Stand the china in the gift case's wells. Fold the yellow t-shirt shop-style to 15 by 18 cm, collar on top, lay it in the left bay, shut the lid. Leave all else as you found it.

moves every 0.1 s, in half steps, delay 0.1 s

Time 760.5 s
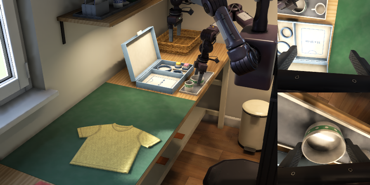C528 R586733734479598499506500400084e649638783 L549656713500600500456500410110e588593645

R502500498500500500496
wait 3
R502492498
R502482498
R500468498
R500456496
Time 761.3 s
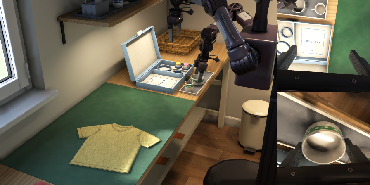C528 R587731734479598499506500400084e650638783 L549656713500600500456500410110e588593645

R498446498e509472495
R494440505
R486448516
R475460529
R462474542
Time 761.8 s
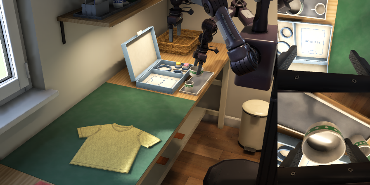C528 R584717736479598499506500400084e653632783 L549655713500600500456500410110e588593645

R452484554
R448490560e485496496
R447492564e481494494
R445492563e475496493
R447494564e471498491
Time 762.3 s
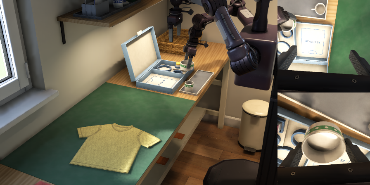C528 R570714753480598498506500400084e652631782 L549656713500600500456500410110e588593645

R447496564
R447500562
R445502563
R445502563
R447502564
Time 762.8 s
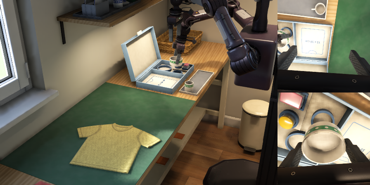C528 R554714771480598498507500400084e643631779 L549656713500600500456500410110e588593644

R447502562e441502472
R450506558
R457508551502500500500
R470514538
R478518523
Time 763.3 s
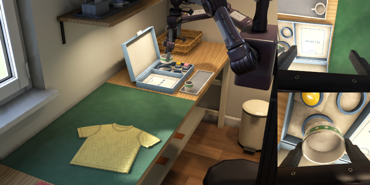C528 R541717787480598498507500400084e629633773 L549656713500600500456500410110e588593644

R491522511
R500520502
R502514498
R502508496
R502502496
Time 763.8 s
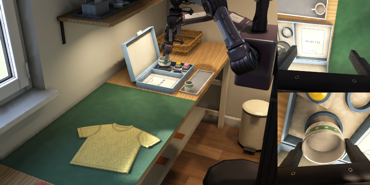C528 R539722790480598499507500400084e624637771 L549656713500600500456500410110e588592644

hold
hold
R504500498
R504502498
R504506496
R504510496
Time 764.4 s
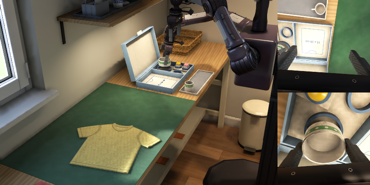C528 R539723790480598499507500400084e624637771 L549656713500600500456500410110e588593644

R504514496
R502516496
R502516496
R502516496500500502500
R504514498
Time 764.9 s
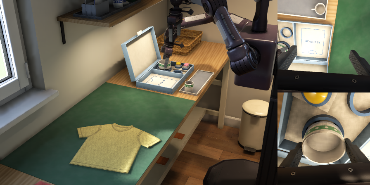C528 R539728789480598499507500400084e624640771 L549656713500600500456500410110e588593644

R504514498
R502514496
R502512496
R502506498
R504502498
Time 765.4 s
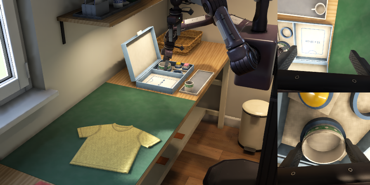C528 R539732789479598499507500400084e624642772 L549656713500600500456500410110e588593644

hold
hold
hold
R502498498500500500514
hold
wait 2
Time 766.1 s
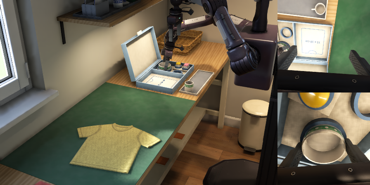C528 R539733790479598498507500400090e624643772 L549655713500600500456500410110e588593644

hold
hold
R504492496 L501500490500504500500
R506484495 L500500482500508500500
R506470497 L497500470500512500500
R506460495500500498500 L495502458500518500500
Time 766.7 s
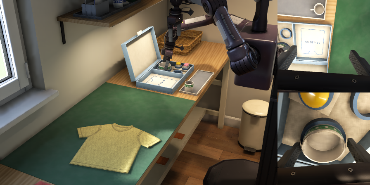C528 R539732790479598499507500400098e625642772 L548656712500600499453499412110e588592643

R507450493500498498500e501472494 L492504449502524500500
R513448489502496498500 L489506441502528500500
R518452482502492496500 L491506437500528500500e492486447
R523460473501486494500 L491508437500530500500e496488448
R528470463503480490500 L491512437500530500500e490496449
